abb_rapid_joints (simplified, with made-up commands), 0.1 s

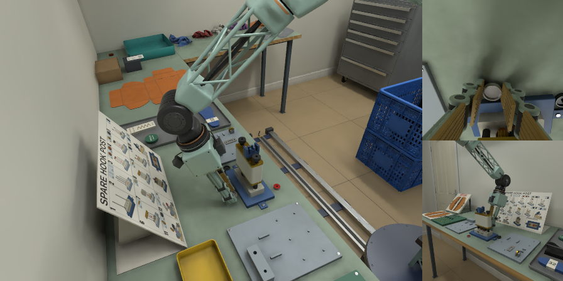R joints 21 60 75 -2 65 -5, 806 -318 18, -33 9 -94, -26 -97 0, 33. Torso joints 152. Base. Camera 998 182 647, -23 -76 -61, -93 35 -8
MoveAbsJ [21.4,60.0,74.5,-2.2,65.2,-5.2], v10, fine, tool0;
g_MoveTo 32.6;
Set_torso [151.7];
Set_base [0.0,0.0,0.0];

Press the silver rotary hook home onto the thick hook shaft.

MoveAbsJ [21.5,59.2,74.7,-2.3,65.8,-5.2], v40, fine, tool0;
g_MoveTo 0.0;
Set_base [0.0,0.1,0.0];
